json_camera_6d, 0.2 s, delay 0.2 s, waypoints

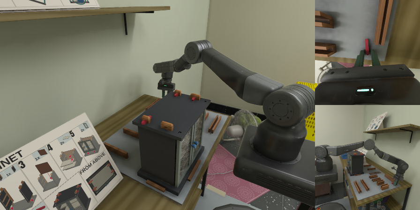R 56 -36 1298, -4 93 35, -93 -16 32, 20. Base. Camera 614, -2 -88 -48
{"arm": {"position": [0.056, -0.036, 1.298], "rotation": [-0.358, 0.316, -0.879, -0.933, -0.162, 0.322], "gripper": 0.020}, "base": [0.000, 0.000, 0.000]}

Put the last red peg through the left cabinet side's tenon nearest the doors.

{"arm": {"position": [0.056, -0.037, 1.299], "rotation": [-0.358, 0.315, -0.879, -0.933, -0.163, 0.321], "gripper": 0.000}, "base": [0.000, 0.000, 0.000]}
